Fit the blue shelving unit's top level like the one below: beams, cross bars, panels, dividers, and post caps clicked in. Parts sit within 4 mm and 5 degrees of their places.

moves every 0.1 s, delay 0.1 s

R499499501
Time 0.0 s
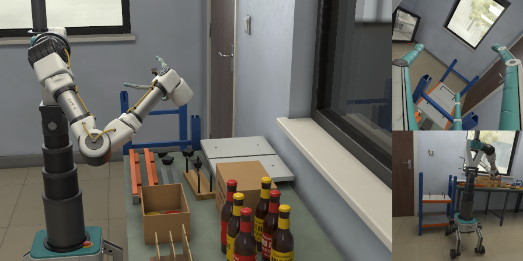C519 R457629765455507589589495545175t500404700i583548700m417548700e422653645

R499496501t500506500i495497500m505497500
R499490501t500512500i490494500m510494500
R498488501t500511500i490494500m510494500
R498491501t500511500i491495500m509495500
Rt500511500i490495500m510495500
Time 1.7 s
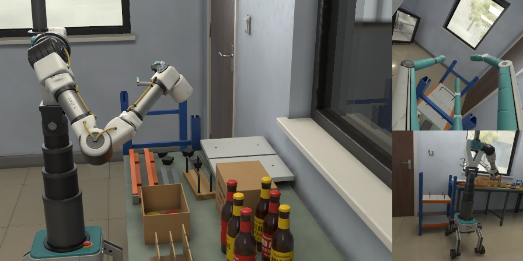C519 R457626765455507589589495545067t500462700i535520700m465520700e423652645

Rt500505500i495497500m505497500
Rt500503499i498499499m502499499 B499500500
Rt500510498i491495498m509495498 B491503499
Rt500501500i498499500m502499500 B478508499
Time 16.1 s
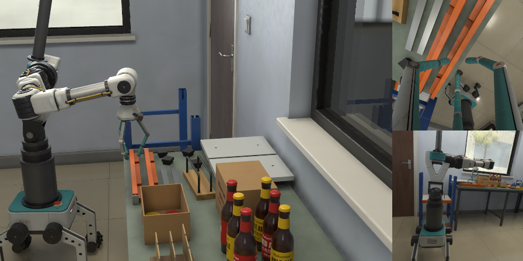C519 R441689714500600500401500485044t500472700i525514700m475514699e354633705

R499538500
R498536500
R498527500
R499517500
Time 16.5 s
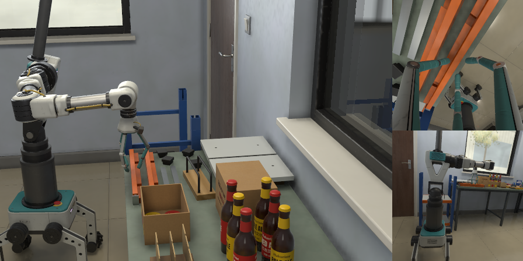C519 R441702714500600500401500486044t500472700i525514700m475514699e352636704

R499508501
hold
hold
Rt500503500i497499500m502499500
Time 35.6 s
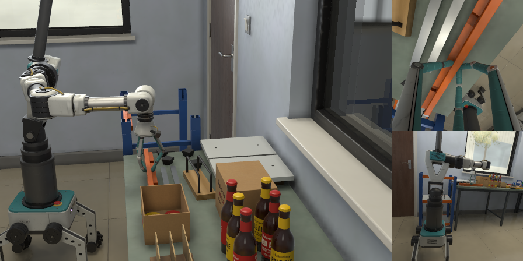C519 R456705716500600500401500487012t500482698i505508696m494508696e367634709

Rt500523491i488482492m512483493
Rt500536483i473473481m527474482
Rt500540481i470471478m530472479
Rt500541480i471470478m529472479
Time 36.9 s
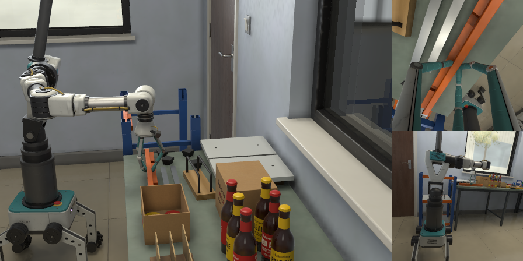C519 R456705716500600500401500487009t500482698i504506695m495506695e367634709

Ri477469481m522471482
Ri478468481
Ri479468481m521471483
hold
R499495501i480468482m520470484
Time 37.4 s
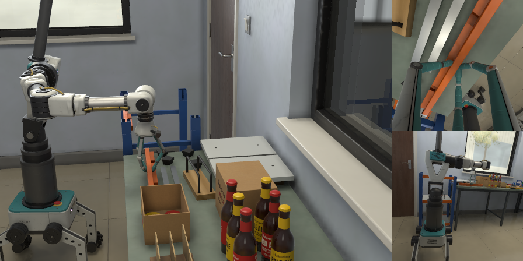C519 R456705716500600500401500487009t500481698i504506695m495506695e367634709

R499491501
R499483502500499499500i481468482m518470484
R499473503
R500459506500497500500
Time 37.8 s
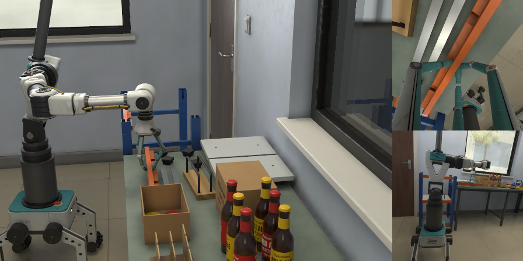C519 R457702716500600500401500486009t500481698i504505695m495505695e367634709

R501448510500494500500
R503439516500491500500t500542480i482469483m517470484
R504434521500487500500e516478510
R505435527500484500500
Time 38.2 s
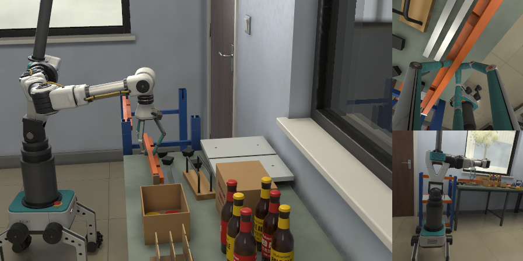C519 R457686719500600500402500479009t500480698i504505695m495505695e369630710

R507441531500481499500
R507452536500478499500
R509464539500475500500
R510475544500472500500
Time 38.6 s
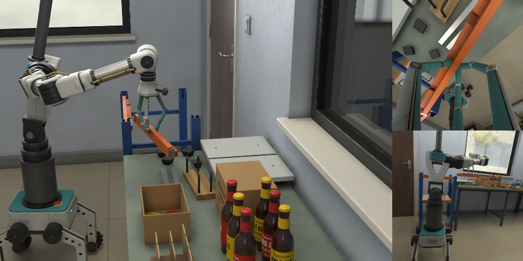C519 R460668729501600500409501458009t500480698i504505695m495505695e375623714

R511486548500470500500
R512493550500468499500
R512496551500467499500e522494516
R513497551500467499500
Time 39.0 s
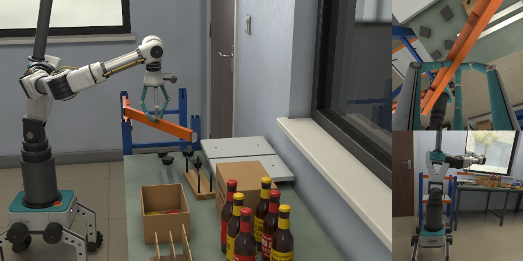C519 R464664744500600500429500429009t500480698i504505695m495505695e382620719

R513497551500468499500
R512496551501468499500
R512497551501468499500
R512497551501467500500
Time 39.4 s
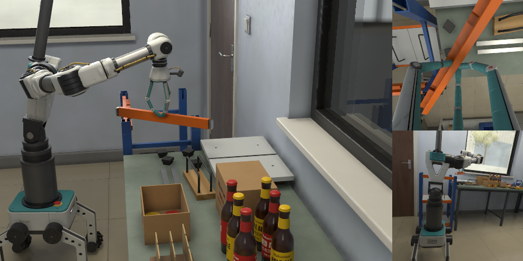C519 R469664761501600500461500408009t500480698i504505695m495505695e390617725

R512497551501467500500
R512497550500468500500
R512497550501468499500
R512496551501468499500
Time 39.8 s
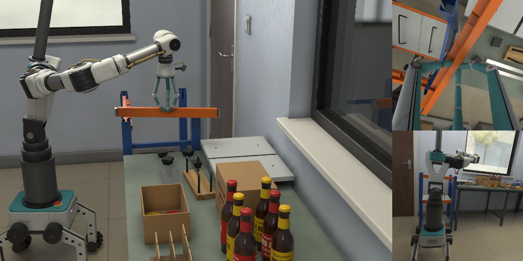C519 R474664778501600501498501400009t500480698i504505695m495505695e399617733

R512497551501467499500e524496531
R512497551500467499500
R512497551500468499500
R512497551500468499500
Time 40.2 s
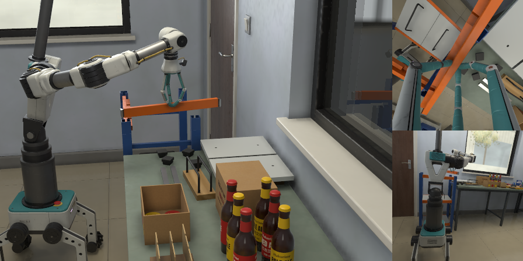C519 R479663795501600501536501407009t500480698i504505695m495505695e407615743

R513498550501468500500t500543479i482469484m516470485
R513498550501467500500
R512497551501467500500
R512497551500468499500
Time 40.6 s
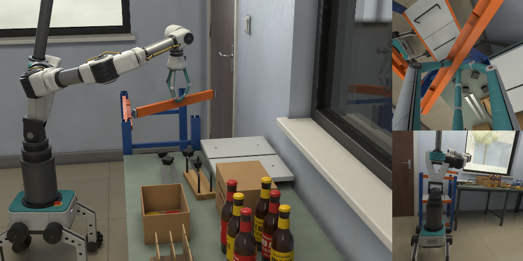C519 R484663811500600502568501426009t500480697i503505695m495505695e414614756

R512497551500468499500
R512497551500468499500
R512497551500467500500
R512498551500467500500
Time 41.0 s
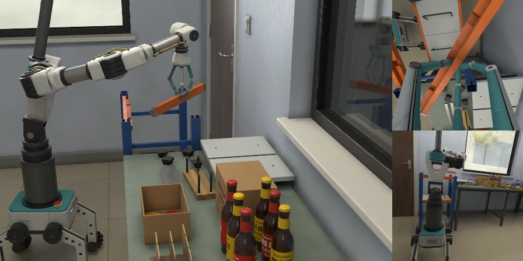C519 R489663828500600502590501457009t500480697i503505695m495505695e420614771

R512498550500467500500
R511499548500469499500
R510500544500472499500
R508503537500476499500
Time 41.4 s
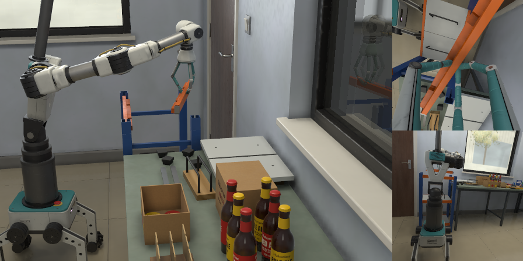C519 R493664845499600501600501493009t500480697i503505695m495505695e424614790

R506504529500481500500
R504505520500487500500
R501505511
R499503505500497499500
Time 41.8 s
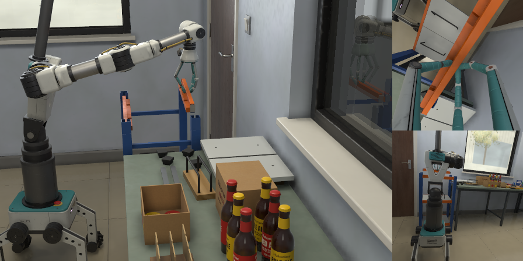C519 R496666854498600501599501514009t500480697i503505695m495505695e424614804

R498501501
hold
R498498501500500500500
hold
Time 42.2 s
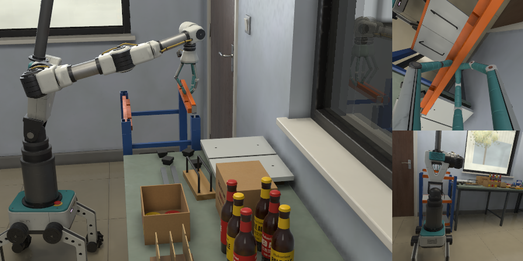C519 R496667855499600501599501516009t500480697i503505695m495505695e425615804

hold
hold
hold
hold
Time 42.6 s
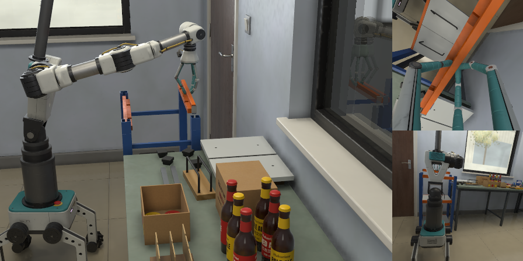C519 R496667855499600501599501516009t500480697i503505695m495505695e424615805

hold
hold
R497501501499500500500
R497505501498499499500
R497507501t500544478i483469484
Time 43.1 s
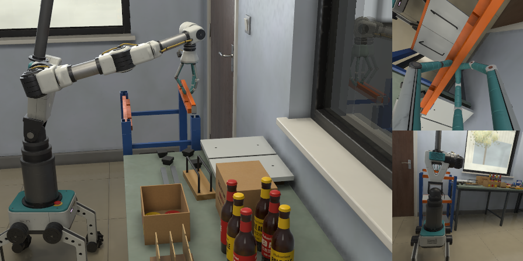C519 R496667855499600501599501516009t500480697i503505695m495505695e424615805

R499506501
R500503500
R500502499
R498500498
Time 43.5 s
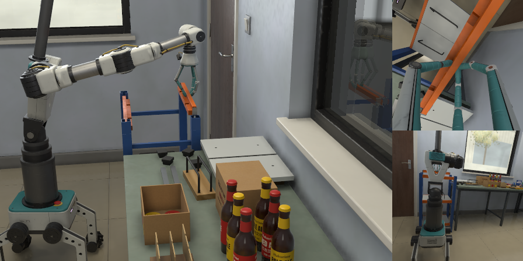C519 R497670855500600499599500517009t500481697i503505695m495505695e425616804

R497500498
R496499499
R496500500
R496500501
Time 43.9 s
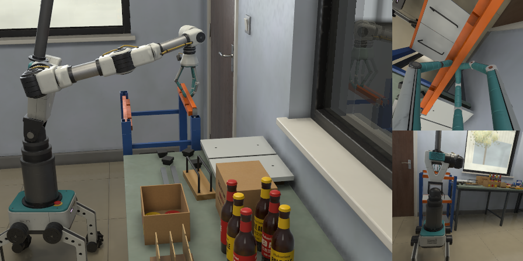C519 R496671854500600499599500517009t500481697i504505695m495505695e425617803

R497500502
R498500502
R499500501
R499501501
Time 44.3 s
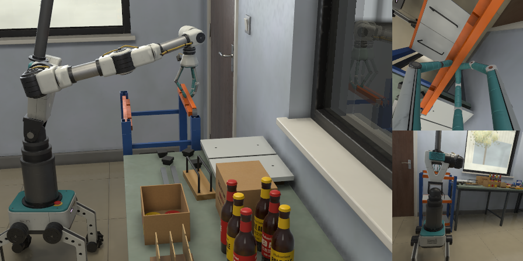C519 R496671854500600499599500516009t500481697i503505695m495505695e425617803

hold
R497501501
R497501501
R497501500
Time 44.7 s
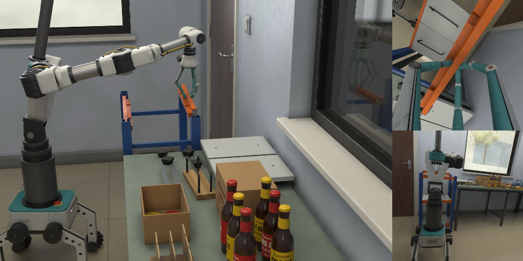C519 R497673854500600499599500517009t500481697i503505695m495505695e425618803

hold
hold
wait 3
R497498500
R496499500
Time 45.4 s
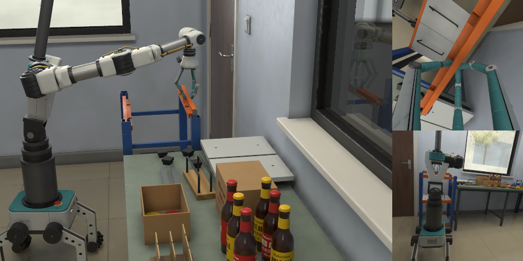C519 R496673854500600499599500517009t500481697i503505695m495505695e425618802

Rt500544478i484469485m516471486
hold
hold
hold
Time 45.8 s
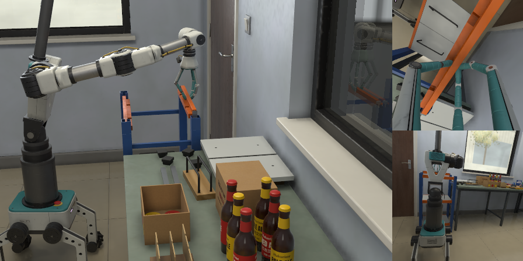C519 R496674854500600500599500517009t500481697i504505695m495505695e425618802

R497502500
R497507500
R497514500
R497519501
R497521500
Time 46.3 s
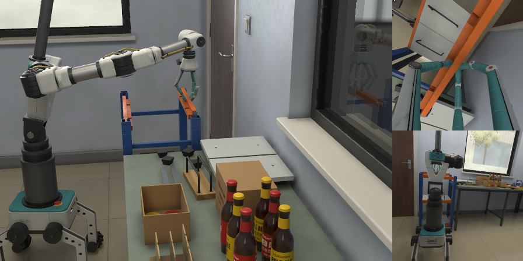C519 R496677854500600500599500517009t500481697i504505695m495505695e426619801

R497520500
R497515499
R497509500
R497504500
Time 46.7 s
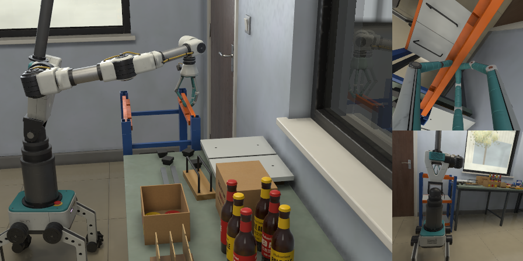C519 R496683854500600499599500517009t500481697i504505695m495505695e426623799

hold
hold
R498497501500500500500
hold
hold
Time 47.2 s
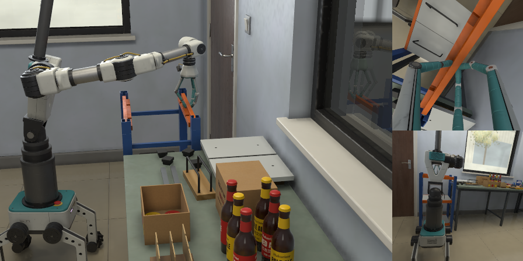C519 R496684854500600500599500517009t500481697i504505695m495505695e427623799

hold
R498499501t500528489i486487492m513487493
Rt500505499i498497499m502497499
Rt500499500i501500500m499500500
Rt500498500m499500500
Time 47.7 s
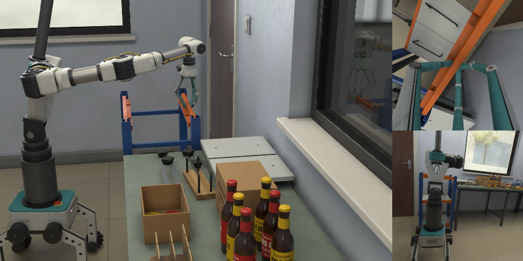C519 R496684854501600500599499517011t500481697i504507695m494506696e427623799

R498499500t500499500i502500500m499500500
Rt500498500i502500500m498500500
Rt500494500i510504501m490504501
Rt500493502i517506503m484506503
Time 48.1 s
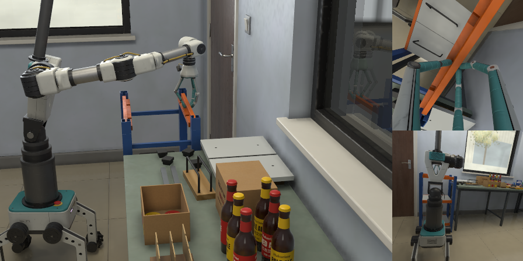C519 R496684854500600500599500517017t500477697i506508696m492508696e427624799

Rt500496502i516505503
Rt500500501i508502502m494502502
R499498501t500502500i501500501
R498495501t500502500
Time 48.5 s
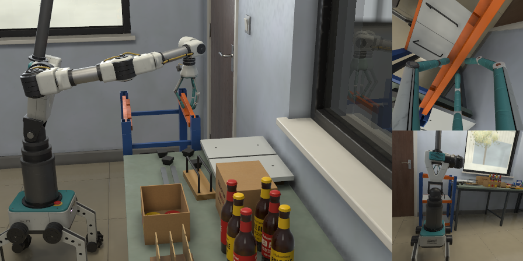C519 R496684854500600500599500517041t500472699i523513699m477513699e427624799

R498489499t500503500m501500500
R497481495501503498500t500504499i494497498m507496498
R496476488502507494500t500500501i499500500m501500500
R493476477504514489500t500499501i501501501
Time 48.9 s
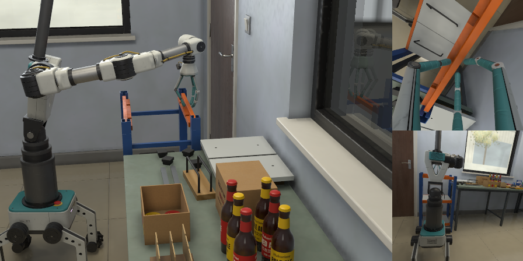C519 R496680853501600500599499515033t500476699i519511698m481511698e426622798

R491480465506520484500m497502501
R488487454509525481500
R487492448511529478500
R485495445513530477500
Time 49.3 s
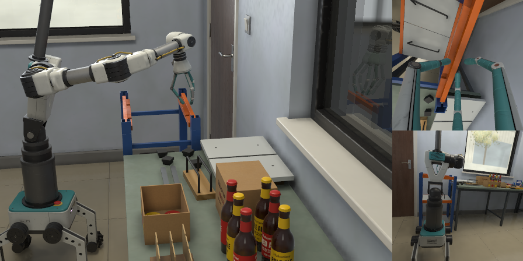C519 R495674842521598505598480491038t500474700i521513700m479513699e423619776

R484497445514531477500
R484499444516531478500
R485502443516532479500
R486505441517532481500
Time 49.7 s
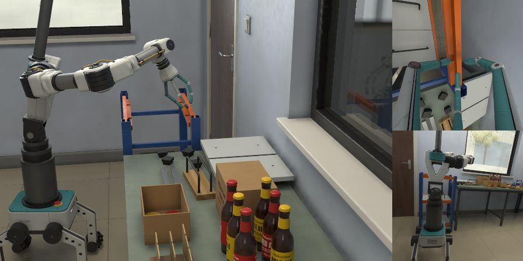C519 R492673822549587507579460453038t500474700i521513700m478513699e410620746

R486508440517532482500
R486511438518532483500
R487513437518532485500
R488515436519532487500e453519461
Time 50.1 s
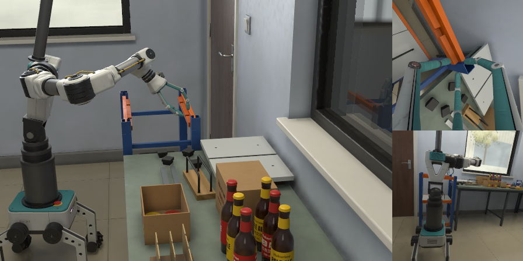C519 R489675801568573502546459421038t500474700i521513700m478513699e395627727

R489515436519532490500
R489516436519532493500
R489515436519531496500
R490514435520531499500
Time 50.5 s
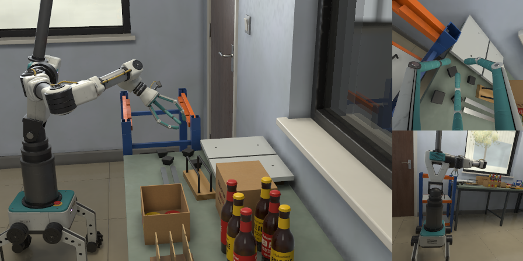C519 R486680779575565491509476403038t500474700i521513700m478513699e380633715

R491514435520531502500
R492513435521532506500
R493512436521532508500e482502493
R494512436521533511500e486499494
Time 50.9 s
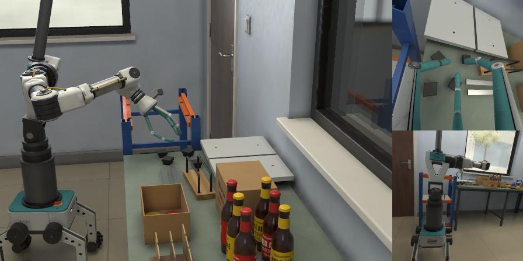C519 R482686756568571481474499404038t500474700i521513700m478513699e369636709

R494511437521533512500
R494510439521532514500
R495510440521532516500
R496509441520532517500
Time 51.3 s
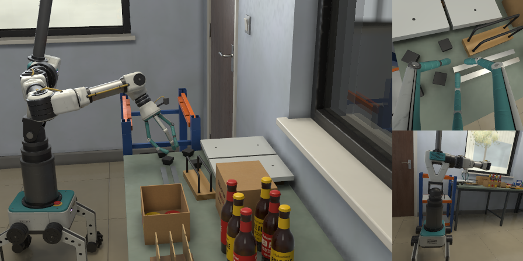C519 R479691734549585478439515422038t500474700i521513700m478513699e365636708

R496510442519532518500
R497510443518532519500
R496509445517531519500
R497509449515529518500
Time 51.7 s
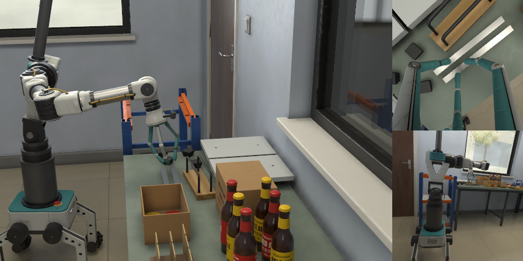C519 R476696714522597486412513454038t500474700i521513700m478513699e371637710

R497508456513525516500
R497505467509519512500
R497503479506513508500
R497500490
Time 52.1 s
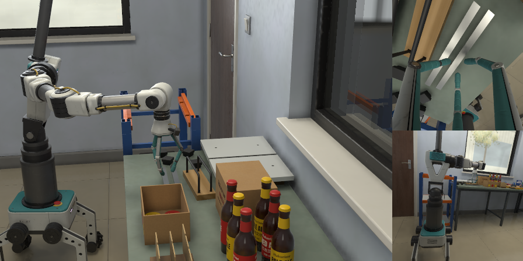C519 R474699701502600499402502481038t500474700i521513700m478513699e383636717

hold
hold
hold
hold
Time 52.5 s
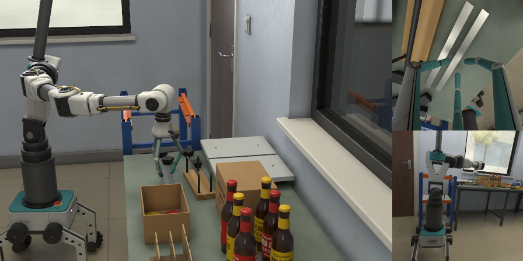C519 R474700699500600500401500485038t500474700i521513700m478513699e386636719

hold
R500498501
hold
hold
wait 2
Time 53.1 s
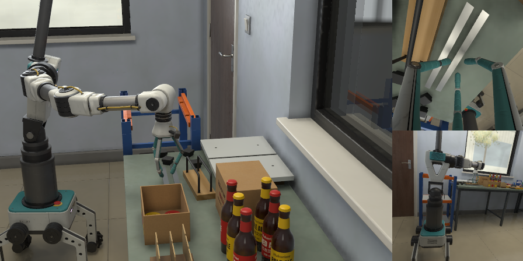C519 R474700699500600500401500485038t500474700i521513700m478513699e387636719

R498505501
R498514501
R497524501
R497528501
R497524502500501499500
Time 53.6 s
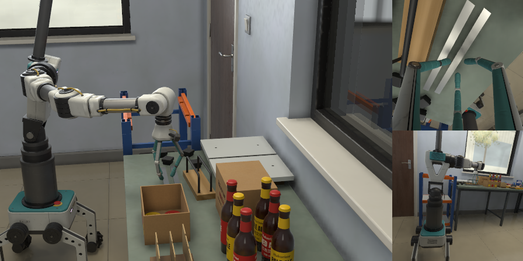C519 R474704699500600500401500485038t500474700i521513700m478513699e386638719

R497516502
R498507502
hold
R499500501
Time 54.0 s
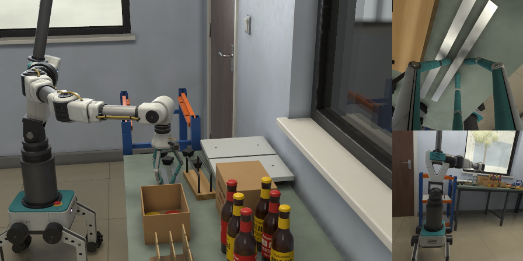C519 R473711699500600500401500486038t500474700i521513700m478513699e385641718

Rt500503500i497498500m502499500
R499500501t500506500i496497500m504498500
Ri496497500
Rt500515495i482489494m518489494
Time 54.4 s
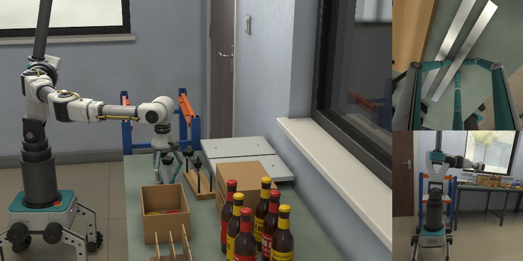C519 R473711699501600500401500486031t500478700i519511699m481511699e385641718

Rt500530488i465479483m535479483
Rt500534485i463477480m537477480
Rt500539483i473475483m527475483
Rt500539482i466474477m534474477
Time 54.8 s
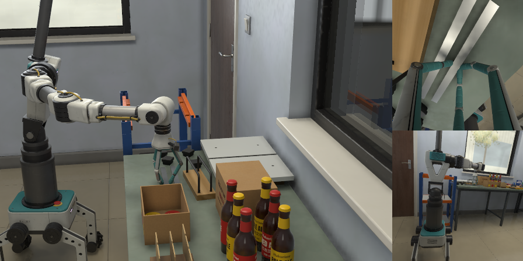C519 R473711699500600500401500486012t500482698i504508695m496509695e385641718

Rt500539482i464473476m535473476
Rt500540482i464473475
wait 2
R499494502
R498489505499499500500
R497482514499497500500
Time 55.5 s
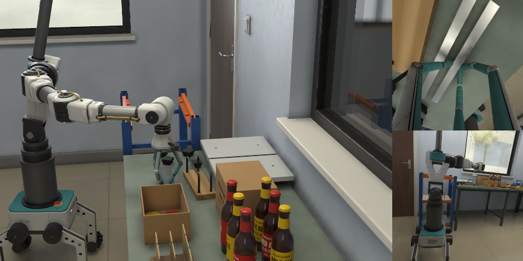C519 R473711699500600500401500486012t500483698i504509695m497509695e385641718

R496476525500494500500
R494472540500490500500e494491497
R493470552501487499500e494491496
R491470562500484499500e495492497
